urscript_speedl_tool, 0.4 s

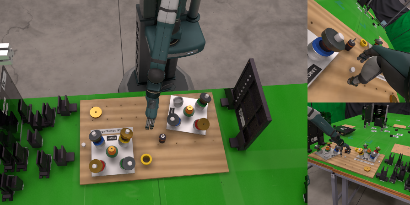R 68 1394 669, 0 100 -1, -20 -1 -98, 69, tips 15 5 125, 21 88 126, 4 89 125. Base. Camera 1448, 5 88 48, 100 -6 0

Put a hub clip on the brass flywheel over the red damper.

speedl(in_tool([0.000, 0.002, 0.038, 0.00, 0.00, 0.00]), a=5)
rq_move(129)
set_thumb([0.002, 0.025, 0.000])
set_index([0.000, -0.027, 0.000])
set_middle([0.000, -0.030, 0.000])
set_base([0.000, 0.000, 0.000])
